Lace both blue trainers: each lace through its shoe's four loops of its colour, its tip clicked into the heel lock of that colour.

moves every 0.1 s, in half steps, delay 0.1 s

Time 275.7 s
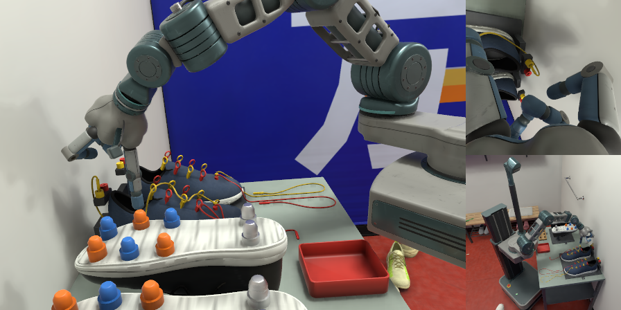C520 R429558414439572533441431542083t500374637i521500625m500477598r479500625e530485410

hold
hold
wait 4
Ri495500502r505500502
hold
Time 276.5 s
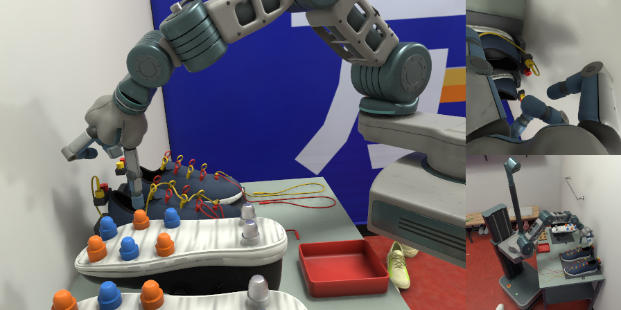C520 R429558414439572533441431542084t500373635i521500625m500476598r479500625e530485410

Ri495500502r505500502
Ri495500502r505500502
Ri495500502r505500502
Ri495500501r505500501
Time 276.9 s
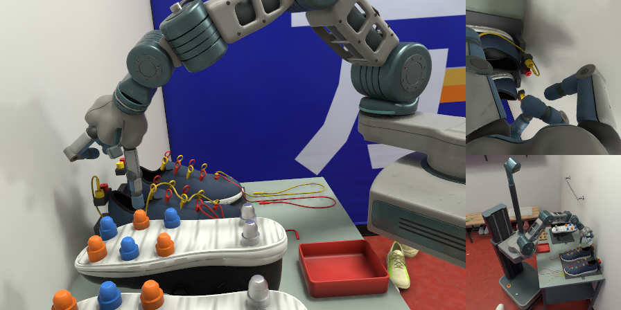C520 R429558414439572533441431542084t500373635i514500627m500476598r485500628e530485410

Ri494500500r506500500
Ri494500498r506500498
Ri493500497r507500497
Ri493500497r507500496
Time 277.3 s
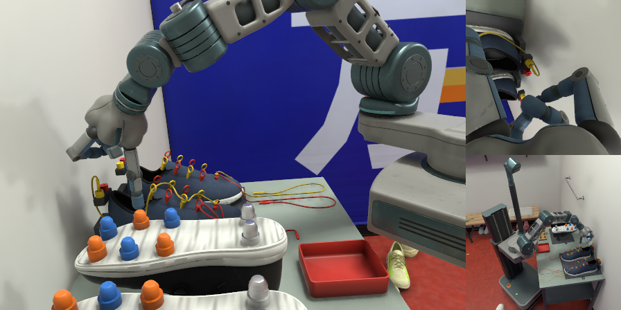C520 R429558414439572533441431542084t500373635i508500627m500476598r492500628e530485410

Ri493500496r507500496
Ri493500495r507500495
R500502500i493500494
R496510501r507500494
R492518503
R485528504
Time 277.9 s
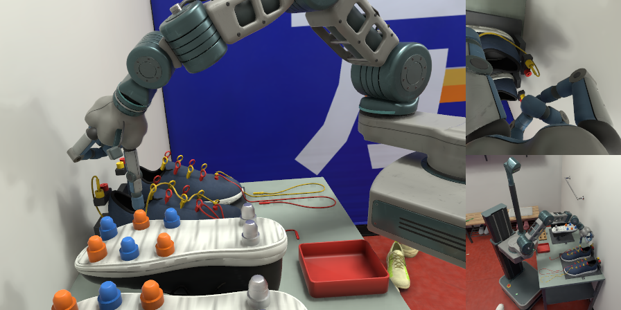C520 R428558415439572533441431542084t500373635i507500628m500476598r493500629e530486410

R483534506
R483536508
R485534508
R492528503
